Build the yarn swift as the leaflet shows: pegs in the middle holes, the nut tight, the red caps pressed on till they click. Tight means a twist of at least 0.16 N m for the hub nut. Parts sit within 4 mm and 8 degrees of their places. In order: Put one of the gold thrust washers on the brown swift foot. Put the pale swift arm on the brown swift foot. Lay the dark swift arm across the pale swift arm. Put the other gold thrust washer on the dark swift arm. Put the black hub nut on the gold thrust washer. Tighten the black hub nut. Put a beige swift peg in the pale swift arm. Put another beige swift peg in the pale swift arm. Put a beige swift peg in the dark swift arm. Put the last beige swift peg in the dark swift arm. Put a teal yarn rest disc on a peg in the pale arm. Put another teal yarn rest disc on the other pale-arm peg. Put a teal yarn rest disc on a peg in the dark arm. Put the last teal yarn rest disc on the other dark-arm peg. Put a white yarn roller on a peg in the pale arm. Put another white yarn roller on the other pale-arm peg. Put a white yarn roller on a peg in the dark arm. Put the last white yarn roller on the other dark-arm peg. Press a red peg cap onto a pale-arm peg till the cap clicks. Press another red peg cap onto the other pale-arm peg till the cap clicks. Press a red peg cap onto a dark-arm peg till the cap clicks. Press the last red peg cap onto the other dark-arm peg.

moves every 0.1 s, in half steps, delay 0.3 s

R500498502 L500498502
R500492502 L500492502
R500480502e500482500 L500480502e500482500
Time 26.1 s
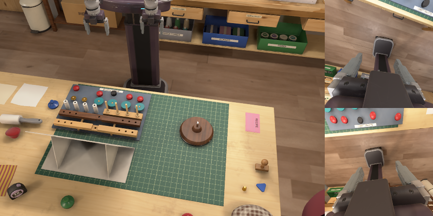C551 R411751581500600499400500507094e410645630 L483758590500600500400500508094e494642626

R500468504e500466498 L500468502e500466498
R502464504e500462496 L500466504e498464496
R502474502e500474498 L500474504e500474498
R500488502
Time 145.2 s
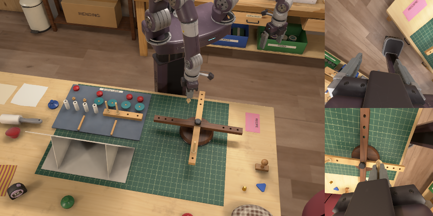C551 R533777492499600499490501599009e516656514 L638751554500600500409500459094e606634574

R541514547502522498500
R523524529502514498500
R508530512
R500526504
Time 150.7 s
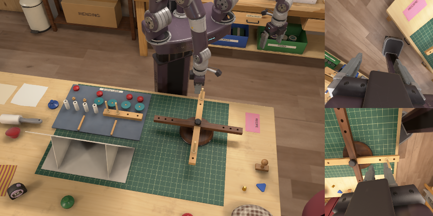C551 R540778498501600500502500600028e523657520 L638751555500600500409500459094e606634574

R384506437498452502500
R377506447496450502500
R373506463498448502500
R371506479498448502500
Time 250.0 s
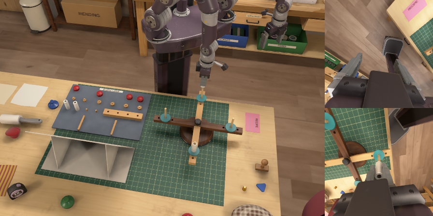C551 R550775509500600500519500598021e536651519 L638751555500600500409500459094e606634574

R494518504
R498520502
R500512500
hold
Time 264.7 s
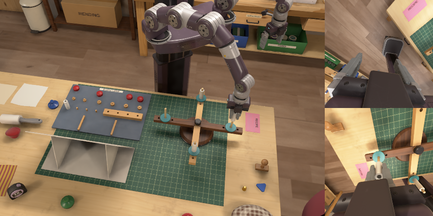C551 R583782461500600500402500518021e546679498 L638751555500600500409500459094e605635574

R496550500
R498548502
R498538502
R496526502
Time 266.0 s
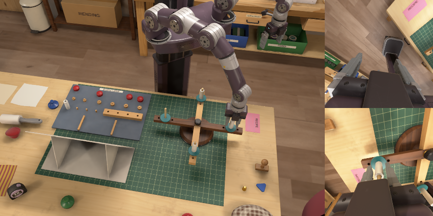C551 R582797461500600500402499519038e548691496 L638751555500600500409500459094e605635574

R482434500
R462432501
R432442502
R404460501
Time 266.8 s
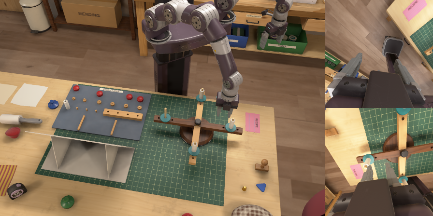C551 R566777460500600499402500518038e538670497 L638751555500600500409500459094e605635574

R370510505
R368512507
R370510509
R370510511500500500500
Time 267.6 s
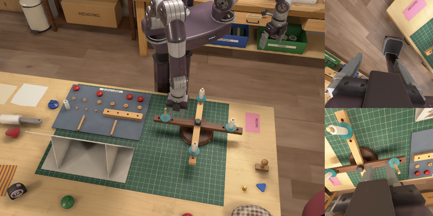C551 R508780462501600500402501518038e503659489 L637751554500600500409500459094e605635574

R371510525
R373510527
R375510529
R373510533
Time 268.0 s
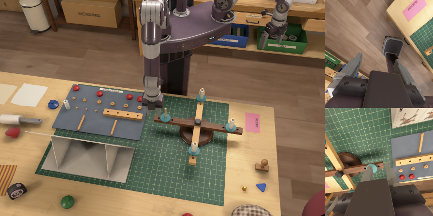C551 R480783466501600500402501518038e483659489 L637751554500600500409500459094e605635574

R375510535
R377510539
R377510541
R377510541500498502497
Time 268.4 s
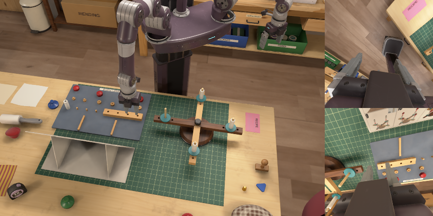C551 R457784471501600500402501518038e468661492 L637751554500600500409500459094e605635574

R377510545
R379512549
R381512549
R383510551
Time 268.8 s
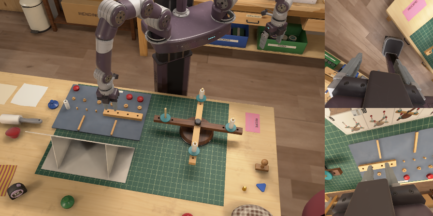C551 R427787481501600499402501517035e446666502 L637751554500600500409500459094e605635574

R383510555
R382510557
R384512557
R385514555
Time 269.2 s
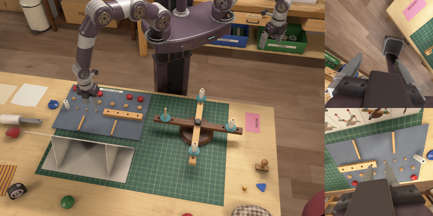C551 R405789490501600500402501517035e436671509 L637751554500600500409500459094e605635574

R393518551
R407520548
R425524538
R443528529
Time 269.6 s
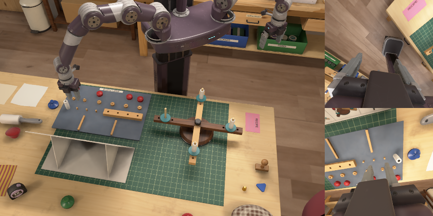C551 R380792501501600500402501517035e424682519 L637751555500600500409500459094e605635574

R468532517
R486532508500500502500
R496524504
R500516502
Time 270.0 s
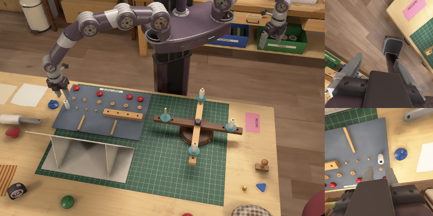C551 R365797509501600500402501517035e418696525 L637751555500600500409500459094e605635574

hold
hold
hold
hold
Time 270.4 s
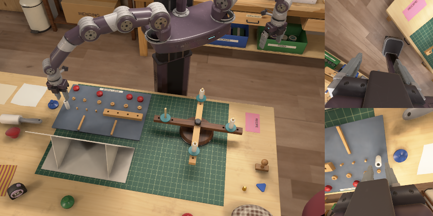C551 R364802509500600500402500517035e417703526 L637751555500600500409500459094e605635574

hold
hold
R504498500
R506498500
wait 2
R502504502
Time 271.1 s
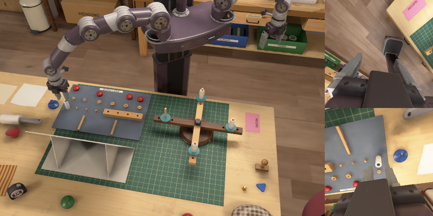C551 R364802509500600500402500517035e417703526 L637751555500600500409500459094e605635574

R504512502
R504526502
R502536500
R502542502
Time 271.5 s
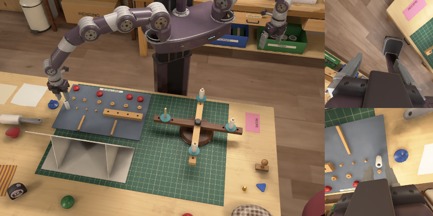C551 R364803509500600500402500517035e417703526 L637751555500600500409500459094e605635574

R502540500
R502534500
R502528500
R502518502
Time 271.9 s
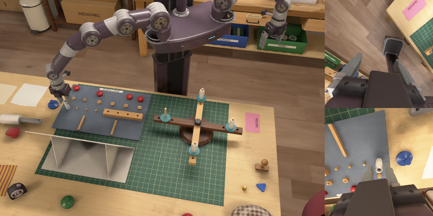C551 R365812510500600500402500517035e417711526 L637751555500600500409500459094e605635574

R502510502500500500465
R502504500
hold
hold
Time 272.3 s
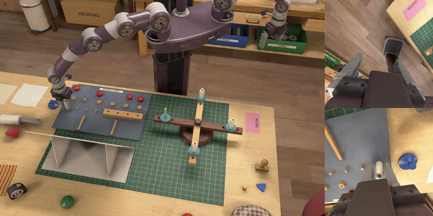C551 R365817510500600500402500517033e418718526 L637751555500600500409500459094e605635574

R502500500
R502492500
R502482500
R504464500
R510452498
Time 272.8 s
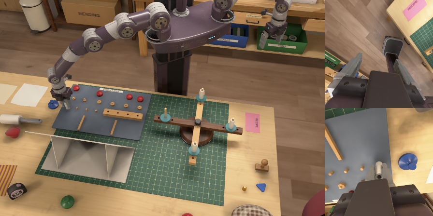C551 R365817510500600500402500517021e418719526 L637751555500600500409500459094e605635574

R528446491
R551446481
R575448470
R595452462
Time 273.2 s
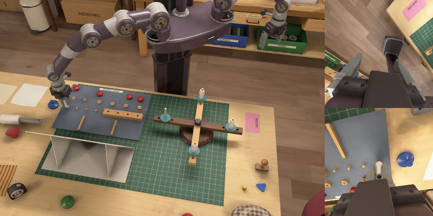C551 R365811509500600500402500517021e417711526 L637751555500600500409500459094e605635574

R609454457
R615458457
R617460459
R619460459500500498500
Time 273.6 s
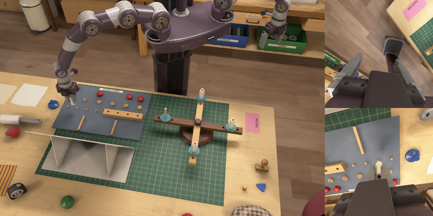C551 R379801503499600500402499518021e421690520 L637751555500600500409500459094e605635574

R619460461
R621462465
R621462467
R621460469
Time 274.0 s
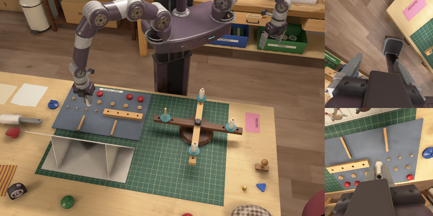C551 R404792494499600500402499518021e433674512 L637751554500600500409500459094e605635574

R621460471
R621462473
R621462475
R621462477
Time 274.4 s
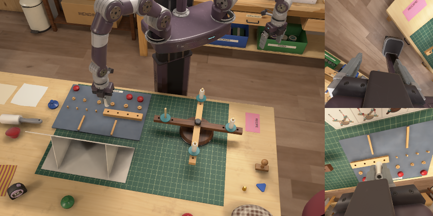C551 R430784486499600500402499518021e449662505 L637751554500600500409500459094e605635574

R623460479
R620460483500500498500
R622462485
R620464485
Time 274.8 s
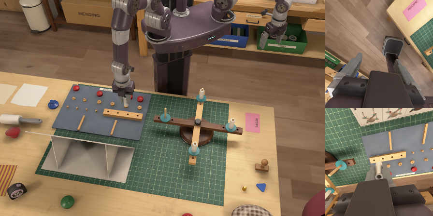C551 R456776480499600500402499518021e467653501 L637751554500600500409500459094e605635574

R610470489
R596480491
R578492492
R560504494
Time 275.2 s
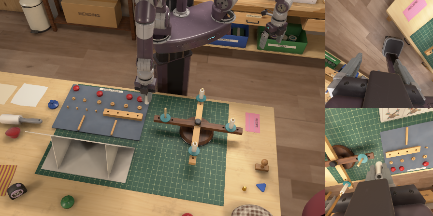C551 R482768477499600499402499518021e486646502 L637751554500600500409500459094e605635574

R536518495500502498500
R516526498
R506524500
R500516500
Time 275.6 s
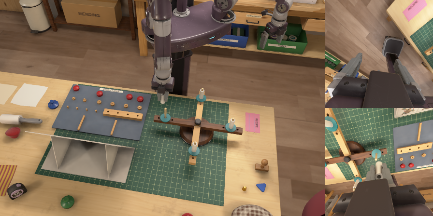C551 R499766475499600500402499518021e497645503 L638751554500600500409500459094e605635574

hold
hold
hold
hold
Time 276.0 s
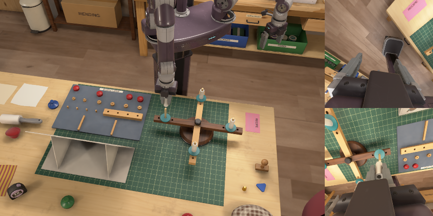C551 R502771474500600500402500519021e499649499 L637751554500600500409500459094e605635574

hold
R498500502
R496500504
hold
hold
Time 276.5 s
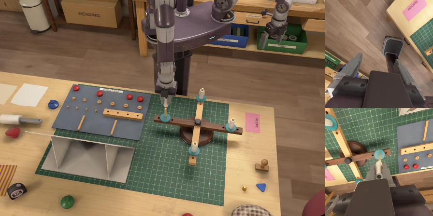C551 R502771474500600500402500519021e499649499 L637751554500600500409500459094e605635574

hold
R500504504
R500510506
R500518508
R498524510
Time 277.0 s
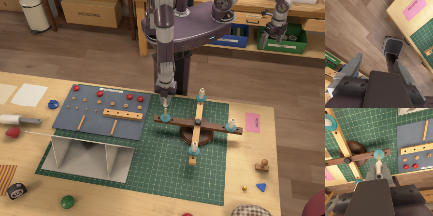C551 R501772475500600500402500519021e499649499 L637751554500600500409500459094e605635574

R498522508
R498514504
R498512498
R498514498
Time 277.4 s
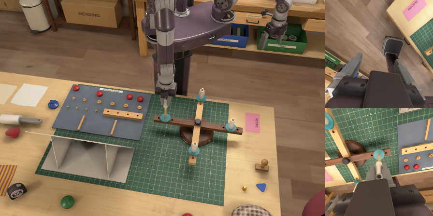C551 R501776476500600500402500519021e499652497 L637751554500600500409500459094e605635574

R498518500
R498518502
R500512504
R500504504
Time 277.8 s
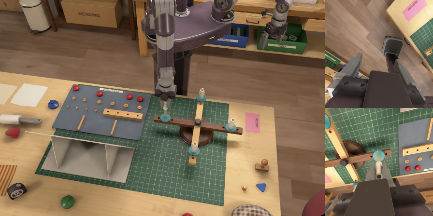C551 R501779476500600500402500519021e499655495 L637751554500600500409500459094e605635574

hold
hold
hold
R498508500
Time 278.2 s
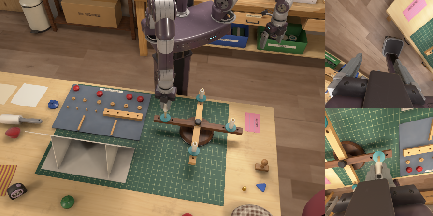C551 R501782476500600500402500519021e499657493 L637751554500600500409500459094e605635574

R498520502
R500536502
R500548502
R498548502
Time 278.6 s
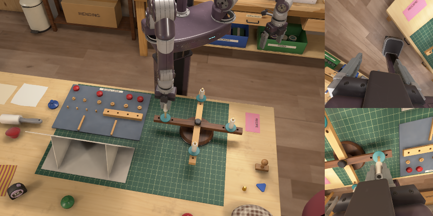C551 R501783476500600500402500519021e499658492 L637751554500600500409500459094e605635574

R498540502
R498526502
R500516504500500500517e500518500 Le502500500
hold
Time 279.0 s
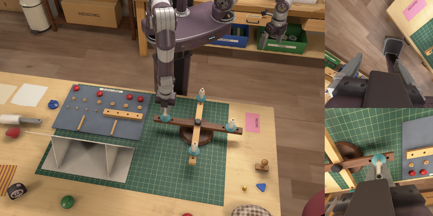C551 R501792476500600500402500519021e500666487 L637751554500600500409500459094e605635574

R500500502
hold
R498498502
R498490502
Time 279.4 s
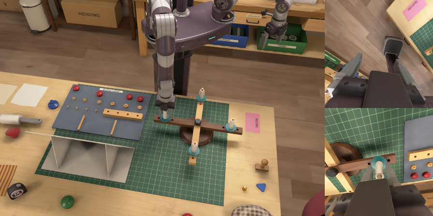C551 R501797476500600500402500519038e500671486 L637751554500600500409500459094e605635574

R498480502
R500462502
R498446504
R494436510
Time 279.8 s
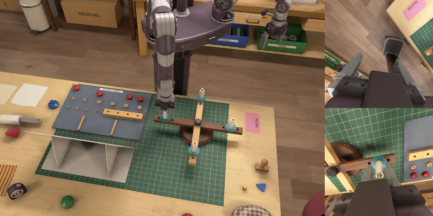C551 R501796476500600500402500519038e500670486 L637751554500600500409500459094e605635574

R485436520500498500504
R471454539
R456478557500500500504
R442496576
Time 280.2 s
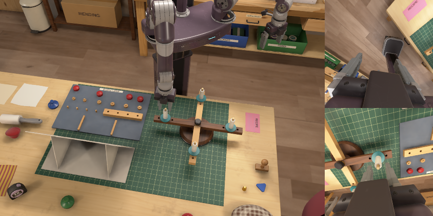C551 R500784477500600500402500519038e499661492 L637751554500600500409500459094e605635574

R432506590502500500503e440498514
R425510600e426506514
R425510600e413510522
R429510596500500500500e405514526
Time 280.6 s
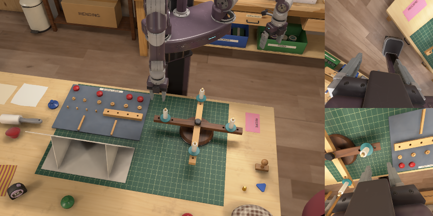C551 R490780490500600499402500518049e492654498 L637751554500600500409500459094e605635574

R438510586e405518534
R448518573e411526530
R458530559e421540522
R471554541e432566508 Le498502502
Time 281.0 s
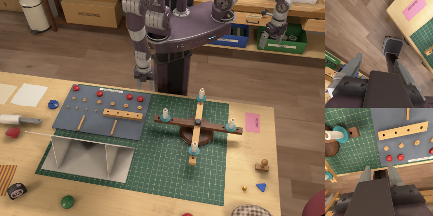C551 R474783511501600499402501518049e473656503 L637751554500600500409500459094e606635574

R479574527
R488576518
R494568508
R498552504
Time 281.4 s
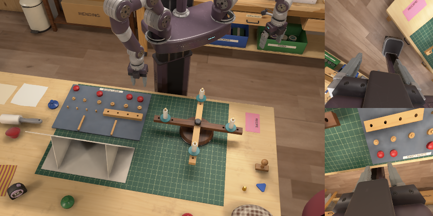C551 R466792522501600500402501518049e455665508 L637751555500600500409500459094e605635574

R502540502
R502524502
R500514502
hold
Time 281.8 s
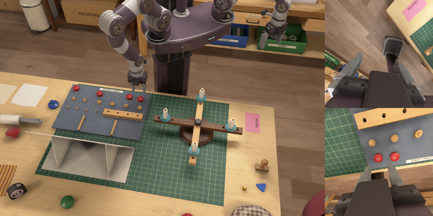C551 R465806523500600500402500518049e447682506 L637751554500600500409500459094e605635574

hold
hold
R500508500
R500520500
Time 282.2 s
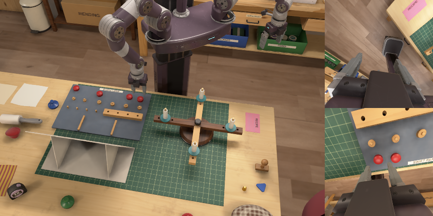C551 R465809524500600500402500518049e447687505 L637751555500600500409500459094e605635574

R502536500
R500546498
R500546498
R500538500
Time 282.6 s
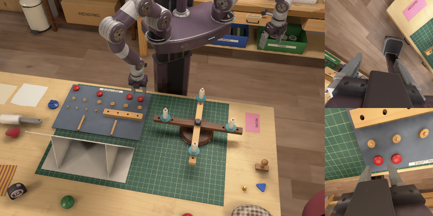C551 R465812523500600500402500518049e447689505 L637751555500600500409500459094e605635574

R500526500
R502516500498498500460
R502506502500498500460
R500500502500500500460
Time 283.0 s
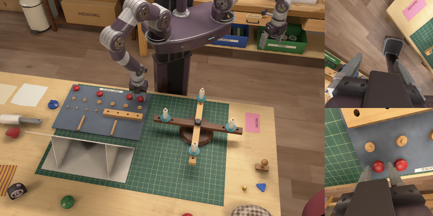C551 R465821523500600501402500518049e446699504 L637751554500600500409500459094e605635574

R500498500500500500490
R500498500500500500490
R500490500500500500490
R500480502
